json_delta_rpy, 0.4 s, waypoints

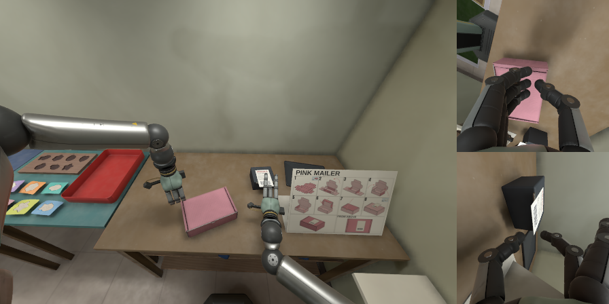R 570 -200 87, 94 -20 -29, 30 2 96, 25, tips 0 -23 145, 23 102 129, 0 20 146, -23 99 132. L 500 218 153, -10 -3 -99, 92 37 -11, 5, tips 0 12 145, 23 -11 147, 0 -10 146, -23 -11 147. Base. Head 0 41. Camera 138 0 732, 75 0 -66, 0 -100 0

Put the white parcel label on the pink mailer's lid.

{"right": {"position": {"x": 20.3, "y": 1.4, "z": -9.0}, "rotation": {"roll": 0.0, "pitch": 0.1, "yaw": 0.1}, "grip": 0.04, "thumb": {"thumb_x": 0.0, "thumb_y": 7.1, "thumb_z": -2.0}, "index": {"index_x": 0.0, "index_y": -2.0, "index_z": 1.5}, "middle": {"middle_x": 0.0, "middle_y": -9.1, "middle_z": -2.6}, "ring": {"ring_x": 0.0, "ring_y": 3.0, "ring_z": -2.8}}, "left": {"position": {"x": -0.6, "y": -0.3, "z": -1.1}, "rotation": {"roll": 0.0, "pitch": -0.2, "yaw": 0.3}, "thumb": {"thumb_x": 0.0, "thumb_y": 0.4, "thumb_z": 0.1}, "index": {"index_x": 0.0, "index_y": 0.5, "index_z": 0.0}, "middle": {"middle_x": 0.0, "middle_y": -0.2, "middle_z": 0.1}, "ring": {"ring_x": 0.0, "ring_y": 0.5, "ring_z": 0.1}}, "base": {"forward": 0.1, "left": 0.0, "turn_left": 0.0}, "head": {"pan": 0.0, "tilt": 0.1}}
